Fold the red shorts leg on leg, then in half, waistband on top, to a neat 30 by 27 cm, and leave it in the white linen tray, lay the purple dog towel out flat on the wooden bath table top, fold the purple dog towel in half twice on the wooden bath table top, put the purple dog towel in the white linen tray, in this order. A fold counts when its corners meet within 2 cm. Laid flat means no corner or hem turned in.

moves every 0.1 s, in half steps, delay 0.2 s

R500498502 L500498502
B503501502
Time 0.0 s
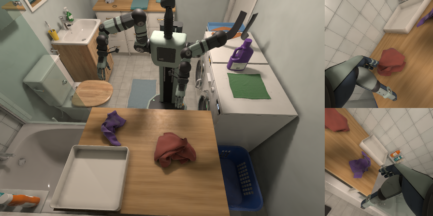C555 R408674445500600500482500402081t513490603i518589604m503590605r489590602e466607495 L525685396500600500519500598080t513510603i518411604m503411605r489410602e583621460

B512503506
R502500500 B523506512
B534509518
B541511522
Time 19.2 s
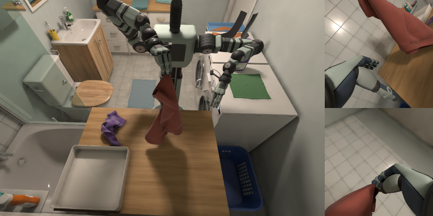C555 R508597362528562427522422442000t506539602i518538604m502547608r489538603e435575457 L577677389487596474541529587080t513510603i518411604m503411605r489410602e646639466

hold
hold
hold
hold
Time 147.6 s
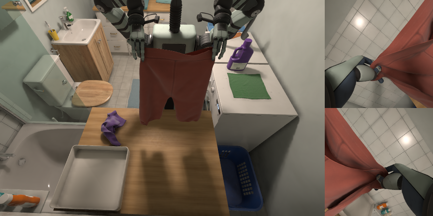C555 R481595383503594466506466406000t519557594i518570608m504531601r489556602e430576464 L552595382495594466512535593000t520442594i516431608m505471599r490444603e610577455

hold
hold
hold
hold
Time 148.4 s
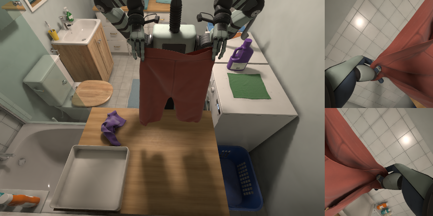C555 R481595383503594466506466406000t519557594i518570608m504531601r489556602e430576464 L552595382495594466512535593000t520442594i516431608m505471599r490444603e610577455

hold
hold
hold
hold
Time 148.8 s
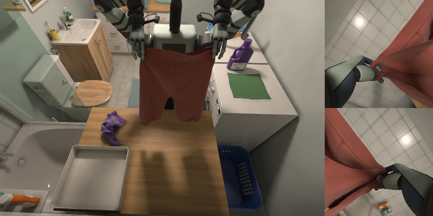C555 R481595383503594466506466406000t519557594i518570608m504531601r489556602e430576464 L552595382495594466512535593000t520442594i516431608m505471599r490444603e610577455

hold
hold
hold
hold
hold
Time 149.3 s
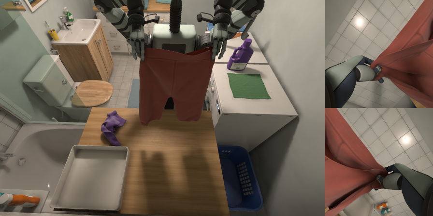C555 R481595383503594466506466406000t519557594i518570608m504531601r489556602e430576464 L552595382495594466512535593000t520442594i516431608m505471599r490444603e610577455

hold
hold
hold
hold
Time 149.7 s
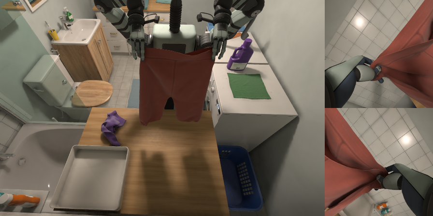C555 R481595383503594466506466406000t519557594i518570608m504531601r489556602e430576464 L552595382495594466512535593000t520442594i516431608m505471599r490444603e610577455

hold
hold
B498500500
B488500500
B473500500
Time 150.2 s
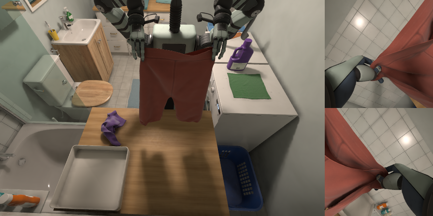C555 R481595383503594466506466406000t519557594i518570608m504531601r489556602e430576464 L552595382495594466512535593000t520442594i516431608m505471599r490444603e610577455

B459500500
B450500499
B445500499
B447500499
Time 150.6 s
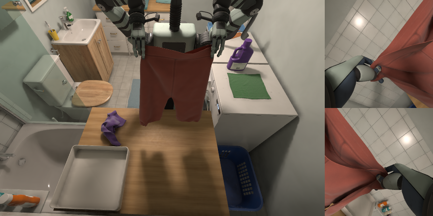C555 R481596395503594466506466406000t519557594i518570608m504531601r489556602e430576482 L553596394495594466513534593000t520442594i516431608m505471599r490444603e611577473

B454500500
B466500500
B480500500
hold
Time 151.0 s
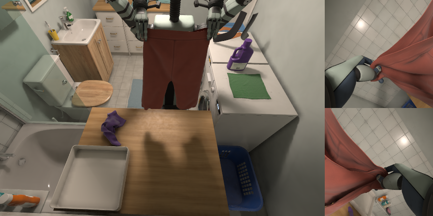C555 R482594421502594465506465406000t519557594i518570608m504531601r489556602e431576501 L553594420495594465513535593000t520442594i516431608m505471599r490444603e611577492

hold
hold
hold
hold
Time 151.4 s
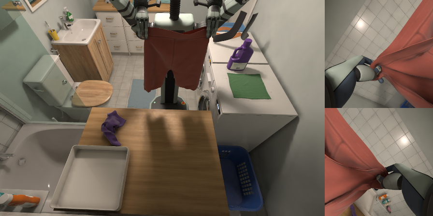C555 R482595422502594466506466406000t519557594i518570608m504531601r489556602e431576503 L553595420495594466513535593000t520442594i516431608m505471599r490444603e611577493

hold
hold
hold
hold
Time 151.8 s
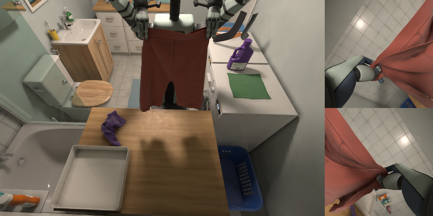C555 R482595422503594466506466406000t519557594i518570608m504531601r489556602e431576503 L553595421495594466513535593000t520442594i516431608m505471599r490444603e611577494

hold
L500496504
L500496508
hold
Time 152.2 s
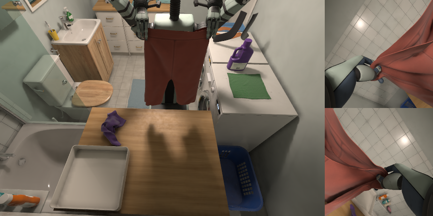C555 R482596421503594466506466406000t519557594i518570608m504531601r489556602e431576503 L553595420495594466513534593000t520442594i516431608m505471599r490444603e611577494

hold
hold
hold
hold
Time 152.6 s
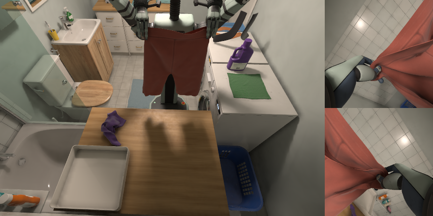C555 R482595422503594466506466406000t519557594i518570608m504531601r489556602e431576503 L553595421495594466513535593000t520442594i516431608m505471599r490444603e611577494

hold
hold
hold
hold
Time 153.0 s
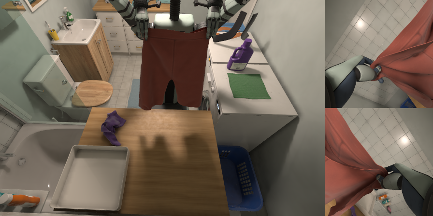C555 R482595422502594466506466406000t519557594i518570608m504531601r489556602e431576503 L553595420495594466513535593000t520442594i516431608m505471599r490444603e611577494

hold
hold
hold
hold
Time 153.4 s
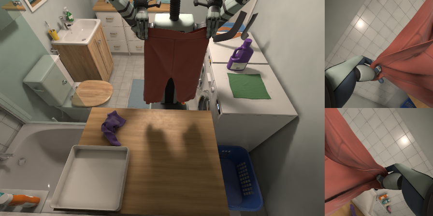C555 R482595422503594466506466406000t519557594i518570608m504531601r489556602e431576503 L553595420495594466513535593000t520442594i516431608m505471599r490444603e611577494

hold
hold
hold
R500498504
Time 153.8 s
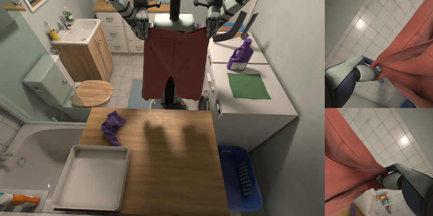C555 R482595422503594466506466406000t519557594i518570608m504531601r489556602e431576503 L553595420495594466513535593000t520442594i516431608m505471599r490444603e611577494

hold
hold
hold
hold
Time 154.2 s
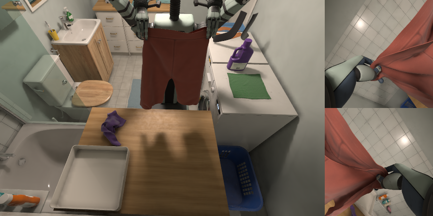C555 R482595422503594466506466406000t519557594i518570608m504531601r489556602e431576503 L553595420495594466513535593000t520442594i516431608m505471599r490444603e611577494

hold
hold
hold
hold
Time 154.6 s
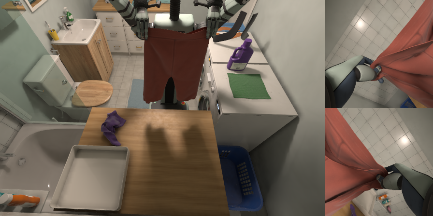C555 R482595422503594466506466406000t519557594i518570608m504531601r489556602e431576503 L553595420495594466513535593000t520442594i516431608m505471599r490444603e611577494

hold
hold
hold
hold
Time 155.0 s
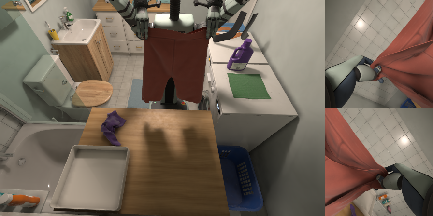C555 R482595422503594466506466406000t519557594i518570608m504531601r489556602e431576503 L553595420495594466513535593000t520442594i516431608m505471599r490444603e611577494

hold
hold
hold
hold
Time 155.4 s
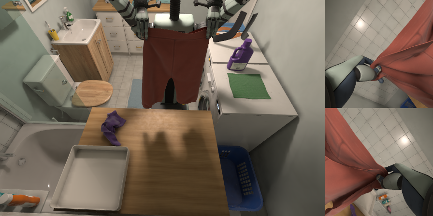C555 R482595422503594466506466406000t519557594i518570608m504531601r489556602e431576503 L553595420495594466513535593000t520442594i516431608m505471599r490444603e611577494

hold
hold
hold
R500502510 L500502510
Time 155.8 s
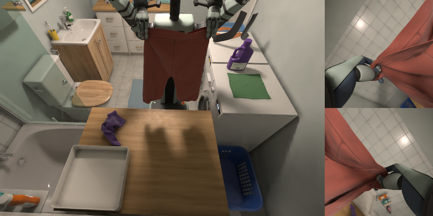C555 R482595422503594466506466406000t519557594i518570608m504531601r489556602e431576503 L553595420495594466513535593000t520442594i516431608m505471599r490444603e611577494

R499506520 L501506518
R499510530502500500500 L503510526502500500500
R500516536504500500500 L504516534504500500500
R500522540504500502500 L506524538504500500500
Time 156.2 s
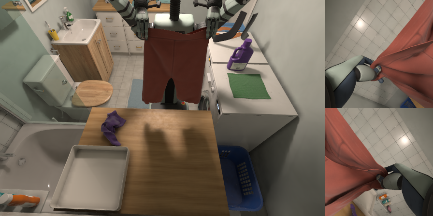C555 R482597424502594466506466406000t519557594i518570608m504531601r489556602e430576504 L553596422495594466513534593000t520442594i516431608m505471599r490444603e612578495

R502526538e486508505 L506530536504500500500
R501530532504500500500e484510499 L503532530506500500500
R499534526506500500500 L501534524506500498500
R499536522508500500500 L501536520508500498500
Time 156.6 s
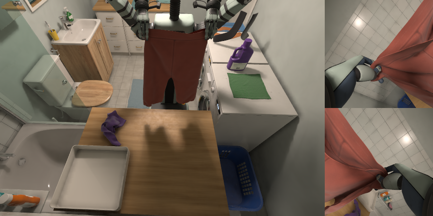C555 R482602432502595469506469405000t519557594i518570608m504531601r489556602e426578506 L554602430495595469513531594000t520442594i516431608m505471599r490444603e616579497

R501538518508500500500 L501538518508500500500
R501542516508500502500 L501542516508500500500
R501544516508500502500 L501544514508500500500
R501542512506500500500 L500542510506500500500
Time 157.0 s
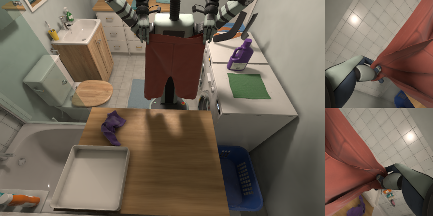C555 R482611436502597474506474404000t519557594i518570608m504531601r489556602e424579506 L554611434497597475513526596000t520442594i516431608m505471599r490444603e618581496

R500536508506500500500 L500536506506500500500
R500528504 L500528504
R500520504502500500500 L500520504504500500500
hold
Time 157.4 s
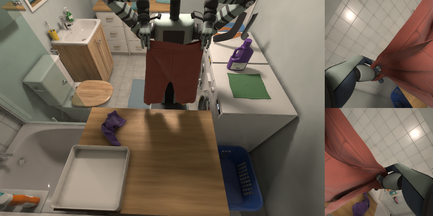C555 R482620438501598479507479402000t519557594i518570608m504531601r489556602e423581504 L555620435497598479513521597000t520442594i516431608m505471599r490444603e619582495

R500500504 L500500504
hold
hold
hold
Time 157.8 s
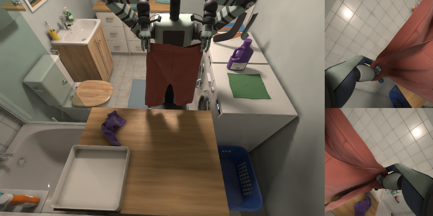C555 R482622438501598480507480402000t519557594i518570608m504531601r489556602e423581504 L555622435497598481513519597000t520442594i516431608m505471599r490444603e619583494

hold
L498498502
hold
L498498502
